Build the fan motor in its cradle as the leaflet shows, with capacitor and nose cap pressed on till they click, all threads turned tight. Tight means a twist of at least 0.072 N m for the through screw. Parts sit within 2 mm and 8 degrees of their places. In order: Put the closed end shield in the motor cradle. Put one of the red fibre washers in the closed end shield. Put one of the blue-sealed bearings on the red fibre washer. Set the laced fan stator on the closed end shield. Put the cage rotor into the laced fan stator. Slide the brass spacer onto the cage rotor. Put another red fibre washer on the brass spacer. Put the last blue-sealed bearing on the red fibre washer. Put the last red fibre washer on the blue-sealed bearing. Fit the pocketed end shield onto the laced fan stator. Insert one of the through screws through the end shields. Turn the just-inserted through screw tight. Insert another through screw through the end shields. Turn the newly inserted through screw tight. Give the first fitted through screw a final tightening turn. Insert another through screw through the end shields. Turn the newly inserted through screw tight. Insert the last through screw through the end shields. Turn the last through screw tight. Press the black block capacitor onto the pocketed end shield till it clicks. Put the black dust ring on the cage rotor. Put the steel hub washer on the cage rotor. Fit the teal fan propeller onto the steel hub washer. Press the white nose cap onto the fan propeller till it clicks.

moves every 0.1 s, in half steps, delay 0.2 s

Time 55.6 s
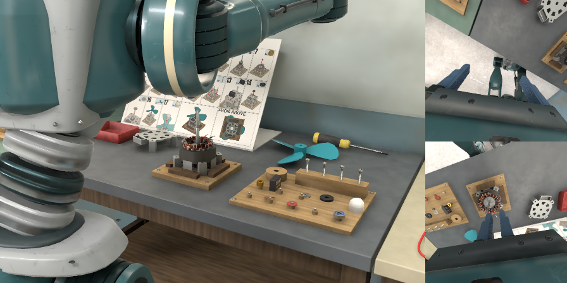C519 R479566519499600500417499556016e544510481 L400554521500600501597500474110e326509516

B508532478
B508529481
B507524484
B505518488
B503512492
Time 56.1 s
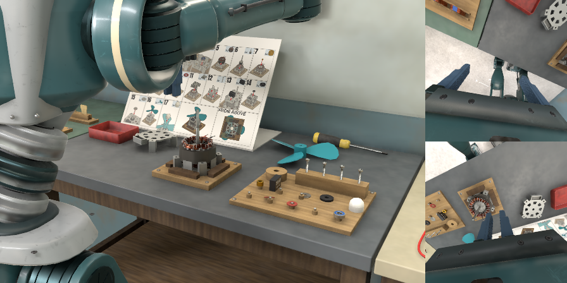C519 R470566524500600500422500563016e532510481 L392554533500600501594500467110e318509533

hold
hold
hold
hold
hold
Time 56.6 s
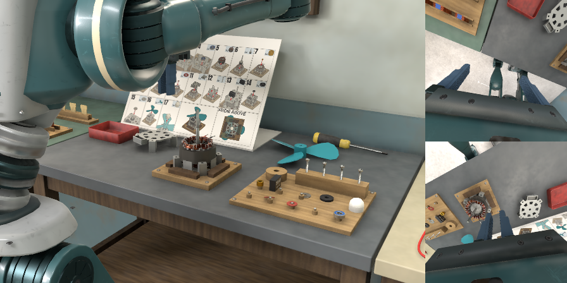C519 R467567526500600500424500565016e528510481 L390554537500600500593500464110e315509539

R512498492500506500500
R527498479500512500505
R553498460500522500500
R575498444500532500508
R594500431500540500500
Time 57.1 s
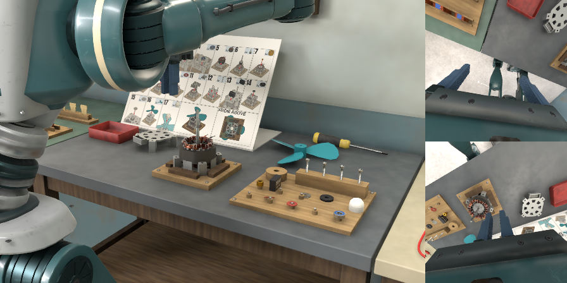C519 R470566524500600500426500568019e530510478 L390554536500600501593500464110e315509539

R601506425500544500500
R604516421498546500500
R604526421498546500500
R599540424498544500500
R594554429498540500500
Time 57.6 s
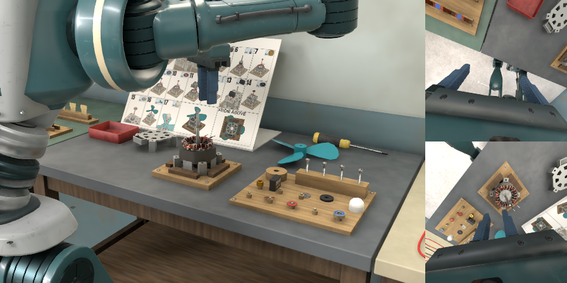C519 R494567507499600501455499589027e543514448 L390554536500600501593500464110e315509539

R580576439498534498500
R565594450498528498500
R541596470500518498500
R519586486500508500500
R505564495500502500500
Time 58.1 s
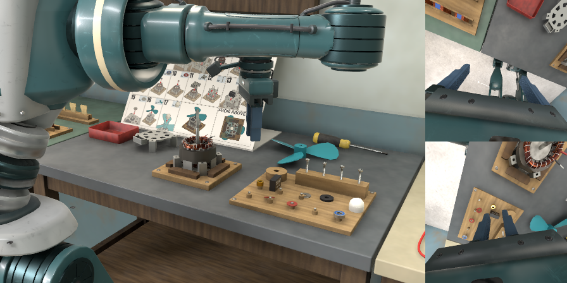C519 R517584490500600500488500599027e542522420 L390554536500600501593500464110e315509539

R502538500
R500518500
hold
hold
hold
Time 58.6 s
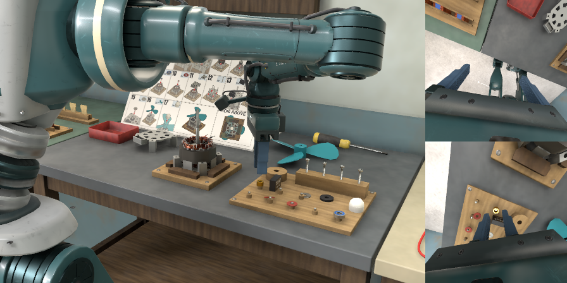C519 R520599488500600500492500600027e542524419 L390554536500600501593500464110e315509539

hold
R502508500
R502518500
R500526500
R500528500
R500524500
R500516500
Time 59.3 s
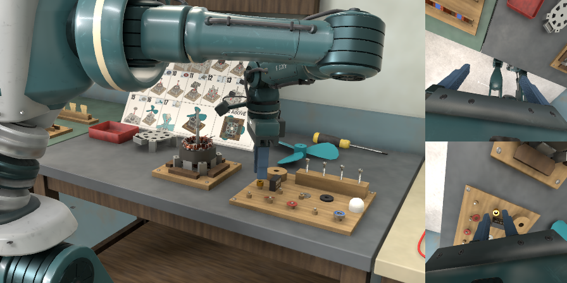C519 R520602488500600500492500600027e542525420 L390554536500600501593500464110e315509539

R500508500
R500504500
hold
R500500500500500500483
hold
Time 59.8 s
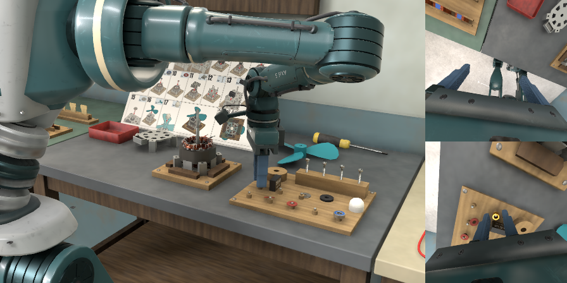C519 R520606488500600500492500600027e543526421 L390554536500600501593500464110e315509539

hold
hold
hold
hold
R500488500
R498472500
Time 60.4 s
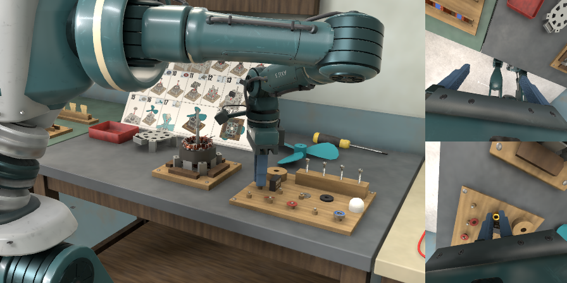C519 R520606488500600500492500600014e543526421 L390554536500600501593500464110e315509539

R493448505
R485426513
R468412528e505480526 Le500502500
R451408541
R441412551
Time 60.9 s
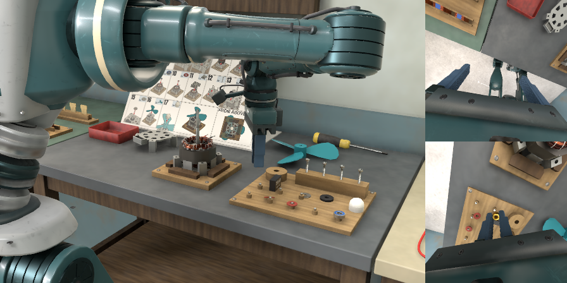C519 R518594490500600500492500600014e542524420 L390554536500600501593500464110e315509539

R430424553
R424432560
R422438564
R422448564
R427458559e476464599
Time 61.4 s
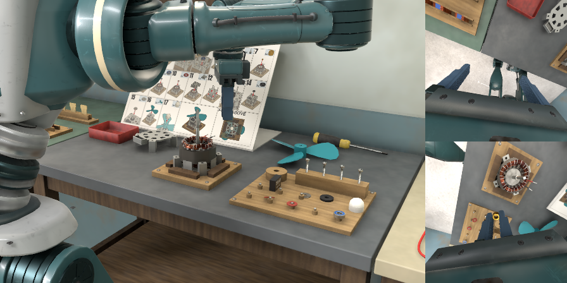C519 R500572504500600500491500600014e544517440 L390554536500600501593500464110e315509539

R442472545
R459486532
R478506518
R493518507
R500514500
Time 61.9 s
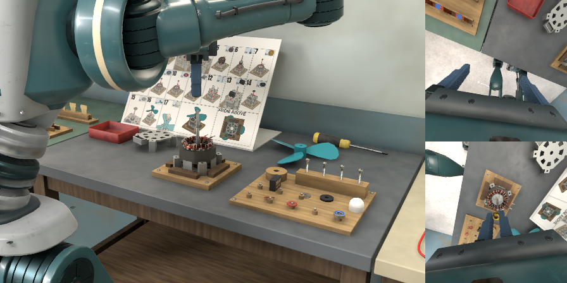C519 R484564515500600499491501600014e538510462 L390554536500600501593500464110e315509539

hold
hold
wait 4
R506508501
R510516500
R510522500
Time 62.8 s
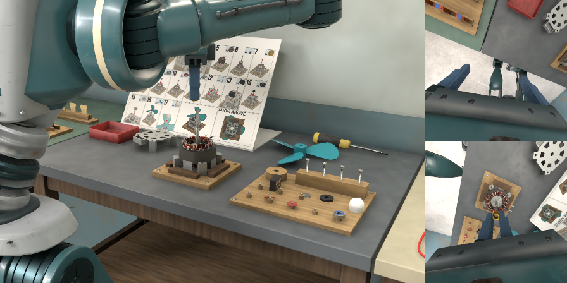C519 R484567516500600500491500600014e538511463 L390554536500600501593500464110e315509539

R506522499500500498500
R502520500
R500522500
R500534500
R500546500
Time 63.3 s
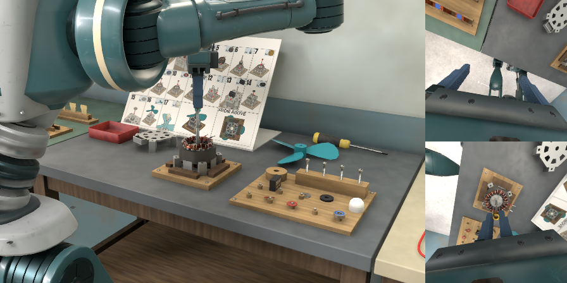C519 R486572516500600500492500600014e539513463 L390554536500600501593500464110e315509539

R500556500
R500558502
R500558500
R500554500e499518506
R498542500e502512502
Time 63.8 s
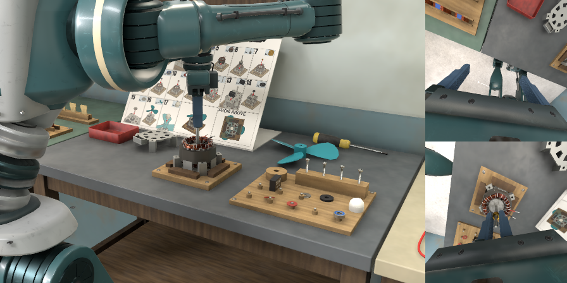C519 R486584516500600500491500600014e539519464 L390554536500600501593500464110e315509539

R498526500e499510504
R500512500e500504500
hold
hold
hold
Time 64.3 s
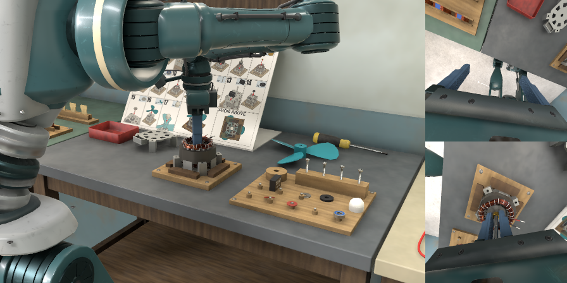C519 R486594516500600500492500600014e538522465 L390554536500600501593500464110e315509539

R500500500500500500510
R500500500500500500506
hold
hold
R500498500
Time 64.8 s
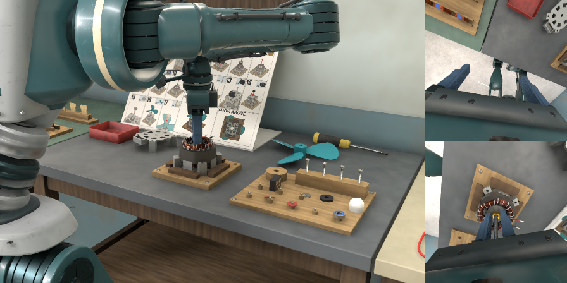C519 R486594516500600500492500600020e538522465 L390554536500600501593500464110e315509539

R500486500
R500470500
R500440500
R500414500
R500398498
R506398493498494502506
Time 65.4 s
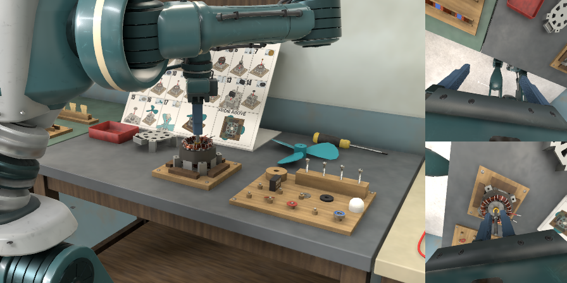C519 R486584516500600500491500600020e539519464 L390554536500600501593500464110e315509539

R519424477494478501500
R537456461487460502511e510484459
R553496441481442504500e516502444
R563526429478430508500
R567550422477424512500
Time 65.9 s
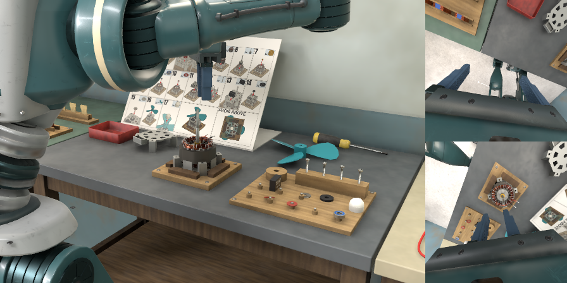C519 R491565510500600494471505596032e540512458 L390554536500600501593500464110e315509539

R569560420477422514500
R569568420478422518500
R569574422478424520500
R567578424479428522500
R562578427481432525500
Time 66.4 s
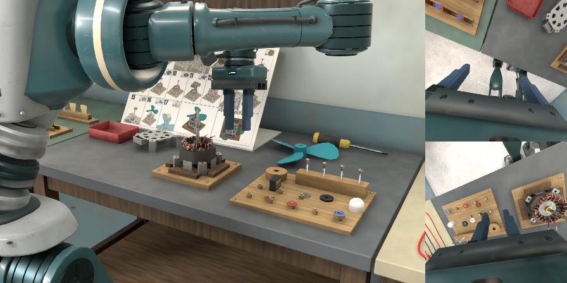C519 R510580490499597474416513553032e544519439 L390554536500600501593500464110e315509539

R551568441483444521500
R539554457489458516500
R521540478494476509500
R508530491
R500516500500498500500
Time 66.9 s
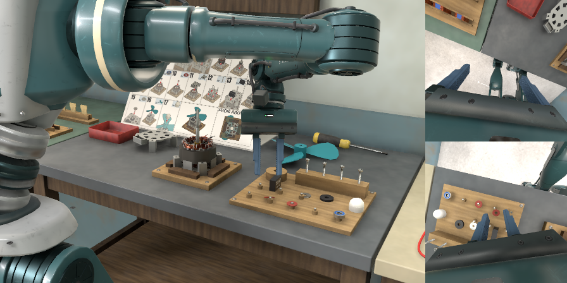C519 R524597475499591459400501505032e544525429 L390554536500600501593500464110e315509539

hold
hold
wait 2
R502510500
R502520500502500500500
R500530502
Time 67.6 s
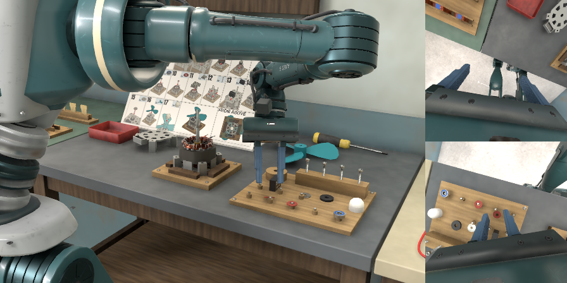C519 R524600474499591459400500503032e544525429 L390554536500600501593500464110e315509539

R500532500502500500500e502498513
R500528500e500500508
R500518500e501500506
R500510500e500504502
Re500502498
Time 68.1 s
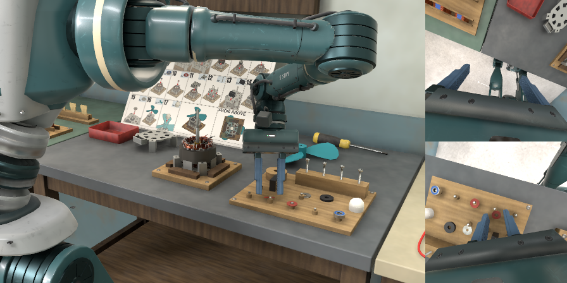C519 R524607475499592460400500503032e544526431 L390554537500600501593500464110e315509539

hold
R500500500500500500485
hold
hold
hold
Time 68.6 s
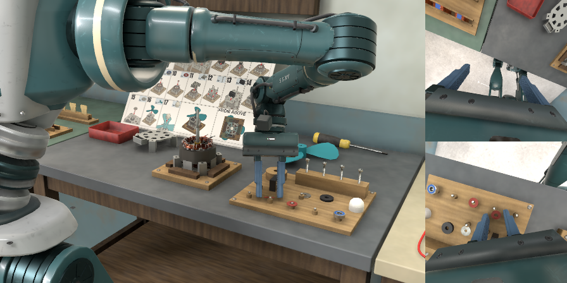C519 R524608475499592460400500503029e544527431 L390554536500600501593500464110e315509539

hold
hold
R498488500
R498470502
R487446514504500499500
R476426530508500500500
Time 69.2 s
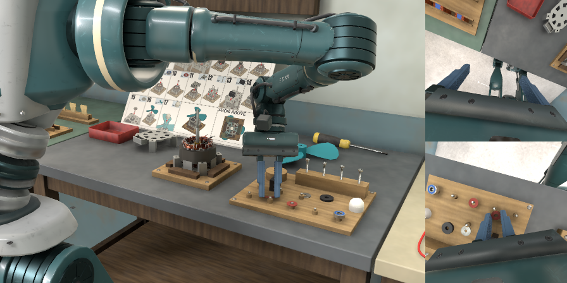C519 R524608475499592460400500503020e544526431 L390554536500600501593500464110e315509539

R458416547513500498500
R445414560516500499500
R435418570520500500500
R429424575522500500500e498470561
R427430579523500499500
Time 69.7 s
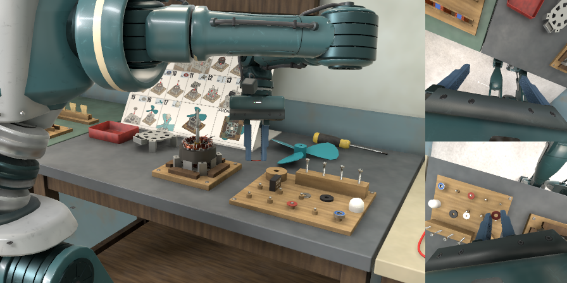C519 R515589484500595469400501503020e544523433 L390554536500600501593500464110e315509539

R426434583523500499500
R426442581522500500500
R429450577522500500500
R439464567520500500500
R455482550516500501500
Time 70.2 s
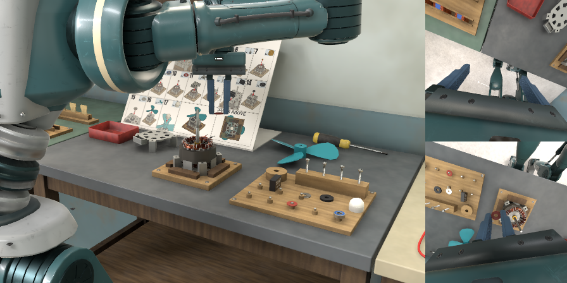C519 R496570504500599489400501503020e542515451 L390554536500600501593500464110e315510539

R476504528
R492518509
R500516500
hold
R500502500500500498500
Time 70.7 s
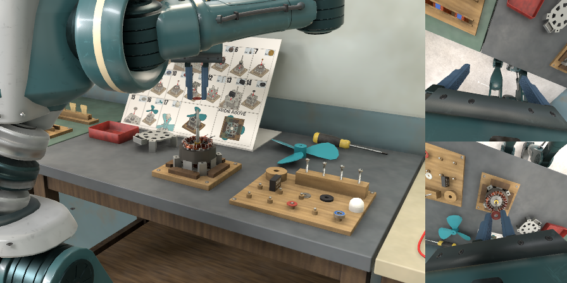C519 R486567515500600499400500503020e539513462 L390554536500600501593500464110e315510539

hold
hold
hold
hold
R499508504
R501516506
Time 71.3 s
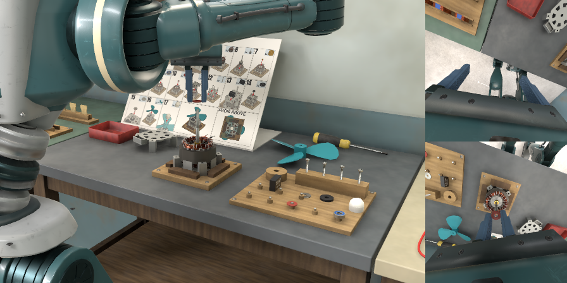C519 R486568515500600500400500503020e539513462 L390554536500600501593500464110e315510539

R501520504
R500518502
R500518502
R500520500
R500528500
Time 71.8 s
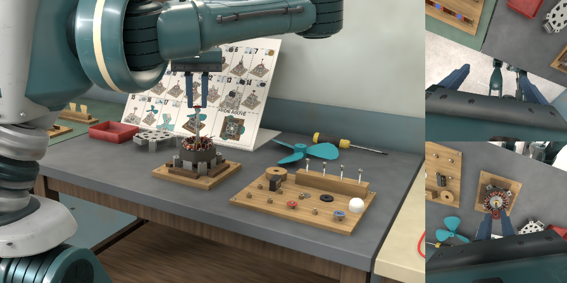C519 R486572515500600500400500503020e539515463 L390554536500600501593500464110e315510539

R500536500
R500548500e499510504
R502556500e499516504
R502556502
R502552500
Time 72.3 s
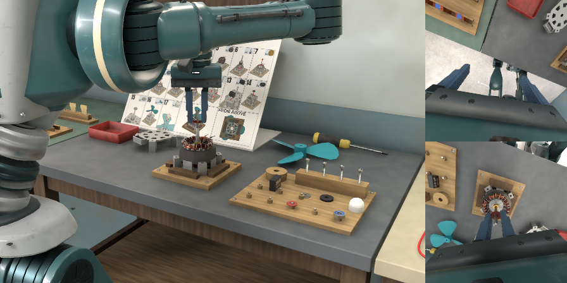C519 R486582516500600500400500503020e539518463 L390554536500600501593500464110e315510539

R502540500
R500526500
R500512500
hold
R500500500
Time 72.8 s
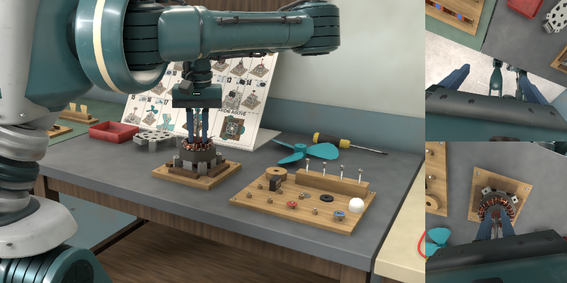C519 R486592516500600500400500503020e538523464 L390554536500600501593500464110e315510539

hold
R500500500500500500510
R500500500500500500507
hold
hold
R500498500
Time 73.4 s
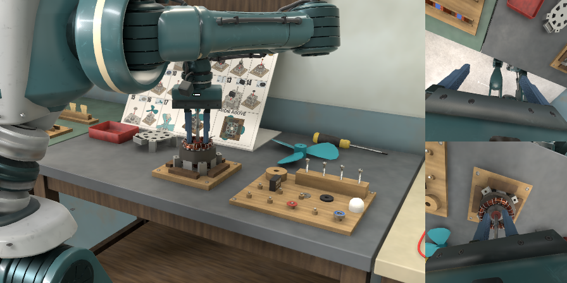C519 R486593516500600500400500503027e538523464 L390554536500600501593500464110e315510539

R500486500
R500468500
R500440500
R500416500
R502406500
R505412495500500500506e500456488
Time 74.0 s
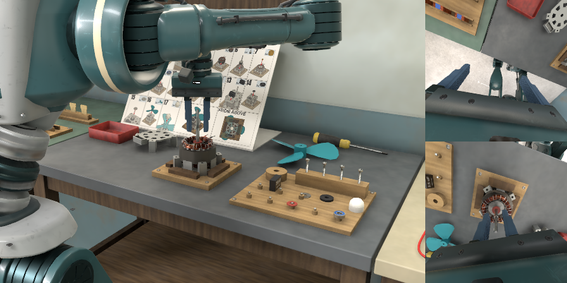C519 R486583516500600500400500503027e539521464 L390554536500600501593500464110e315510539

R526434475e510470459
R549460451
R572488429
R584506417
R589520412
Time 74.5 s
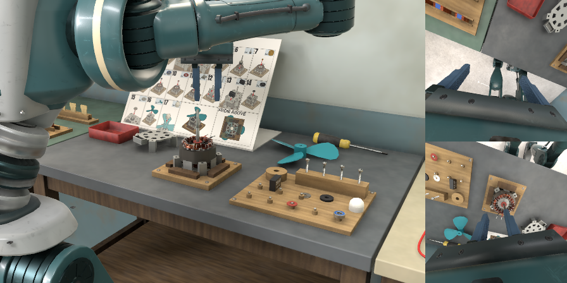C519 R493566509500600501400500503033e541513454 L390554536500600500593500464110e315509539

R589528414
R589532414498500500500
R587536414
R587540414
R587544414e452520396
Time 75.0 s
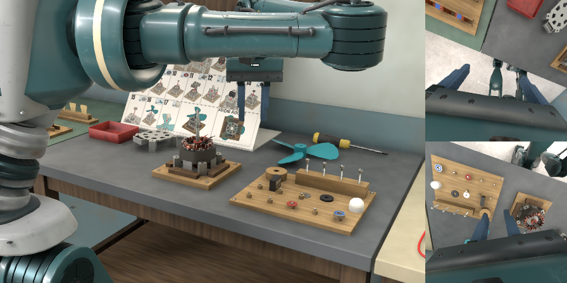C519 R517572487500600500400500503033e542521419 L390554536500600500593500464110e315509539

R585546415e451518412
R584548419e452516425
R582552419500500500500
R579556422
R564556436
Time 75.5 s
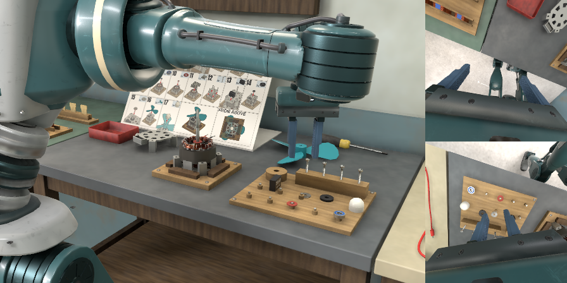C519 R540584465500600500400500503033e531526392 L390554536500600501593500464110e315509539

R548554453
R526544475e496502497
R510532492e502504502
R502516500e502504502
hold
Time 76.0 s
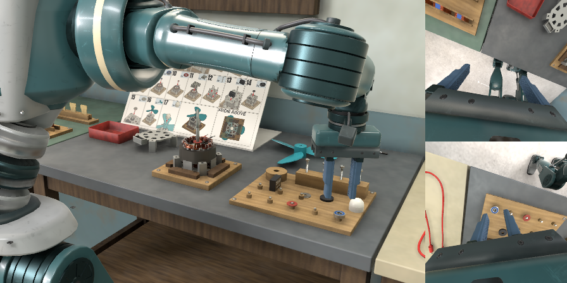C519 R554598452500600500400500503033e525526385 L390554536500600501593500464110e315509539

hold
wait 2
R502508502
R505518505
R505526505
R502528502
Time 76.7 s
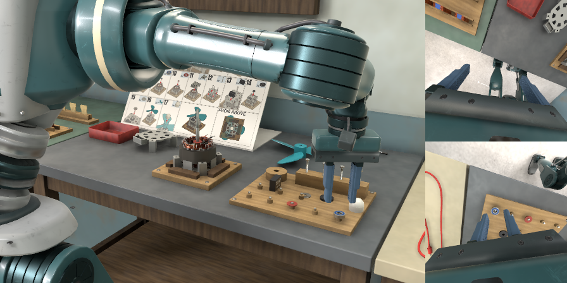C519 R554600453500600500400500503033e526526385 L390554536500600501593500464110e315509539

R500526500
R500518500
R500510500
hold
hold
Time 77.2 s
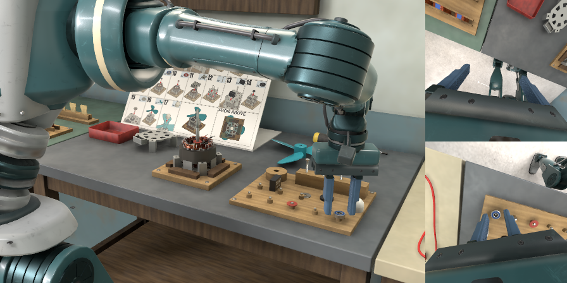C519 R554606453500600500400500503033e528526388 L390554536500600501593500464110e315509539

R500500500498500500484
hold
hold
hold
hold
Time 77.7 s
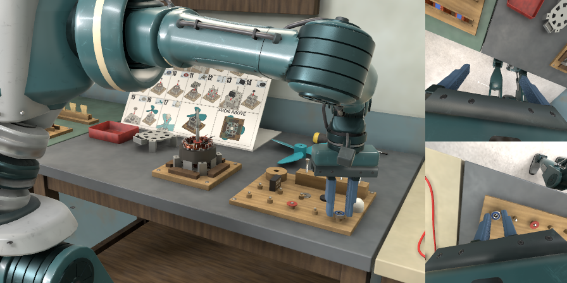C519 R554607453500600500400500503022e528526388 L390554536500600501593500464110e315509539

hold
R500486500
R495470505
R475454523
R452444545e505504505
R434438564e516508520
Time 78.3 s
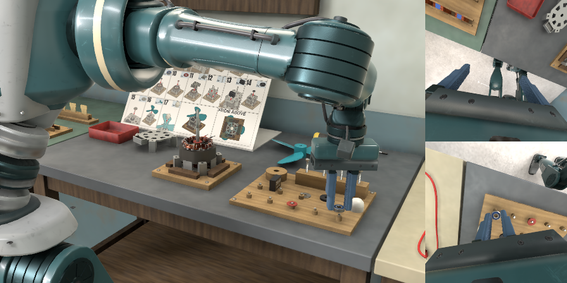C519 R553602454500600500400500503021e527525388 L390554536500600501593500464110e315509539

R424438574
R414442580
R414446580
R414448582502500502500
R412450582
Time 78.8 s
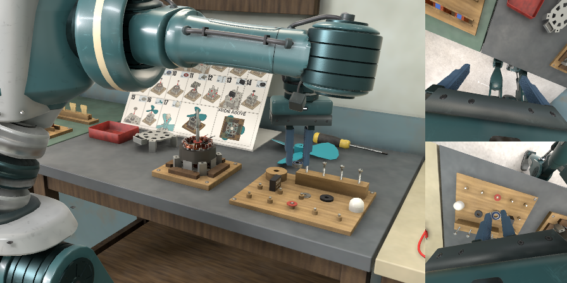C519 R534587472501600499400501503021e533525395 L390554536500600501593500464110e315509539

R411452584
R411452584
R411454584500500500500e520462631
R411456584e510460633
R411458584e495460636
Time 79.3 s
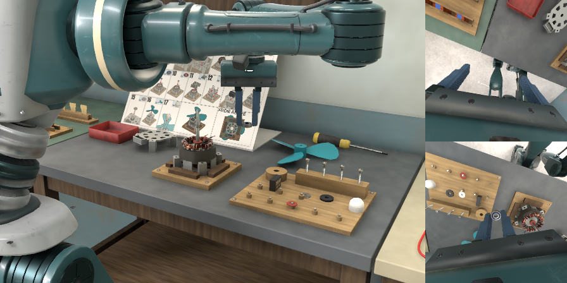C519 R510573493500600500400500503021e543521423 L390554536500600501593500464110e315509539

R412466580e484468627
R429476567e477472603
R447490548
R472506527
R490518510
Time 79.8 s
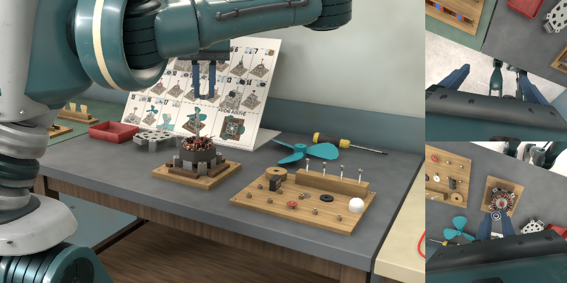C519 R488565512500600499400500503021e540511456 L390554537500600501593500464110e315509539

hold
R500506500
hold
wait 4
R501510504
R502518509
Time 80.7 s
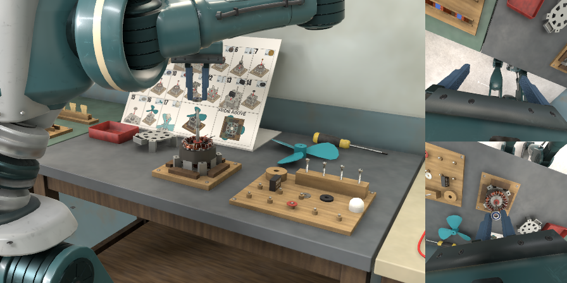C519 R486567515500600499400500503021e539511462 L390554536500600501593500464110e315509539

R503524507
R501522504
R500522500
R498528500
R498542500
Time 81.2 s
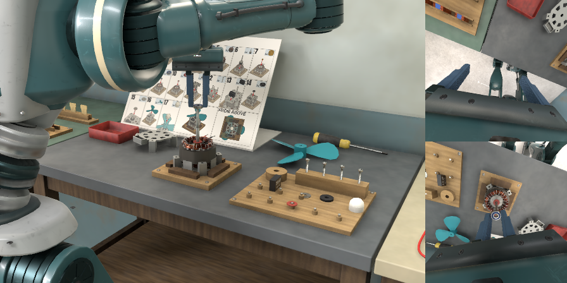C519 R486572516500600499400500503021e539513463 L390554536500600501593500464110e315509539

R500556502
R500564502
R500562500
R498548500
R498532500
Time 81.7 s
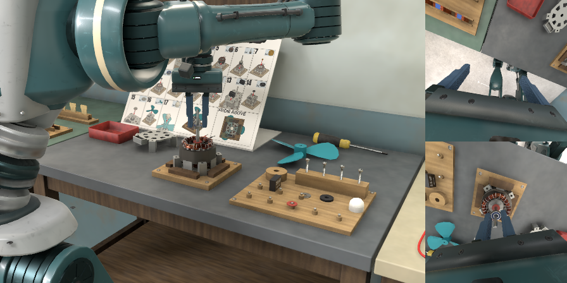C519 R486585516500600499400500503021e539518464 L390554536500600501593500464110e315509539

R500516500
hold
hold
hold
R500500500500500500510
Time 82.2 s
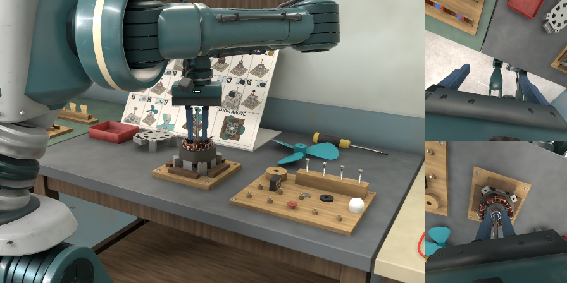C519 R486591516500600499400500503021e538522465 L390554536500600501593500464110e315509539

R500500500500500500507
hold
hold
R500492500e500486500
R500478500e500486498
R500454500e501480494
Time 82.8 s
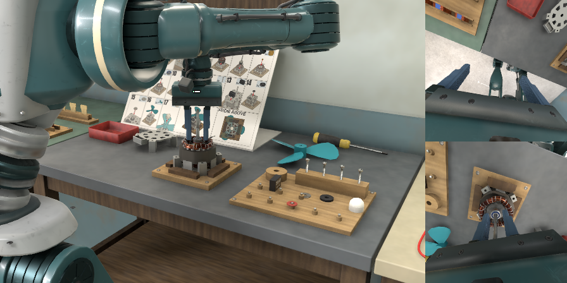C519 R486591516500600499400500503028e538522465 L390554536500600501593500464110e315509539

R500428500e502472492
R507410493e504460480
R519412479
R540432455500500500504
R565460432
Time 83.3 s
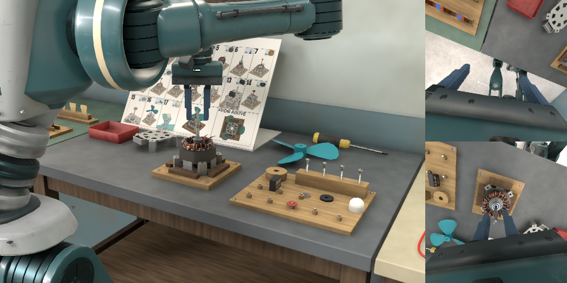C519 R486577516500600500400500503028e539515463 L390554537500600501593500464110e315509539

R579492414
R584512409
R584528409
R582540409
R580548410
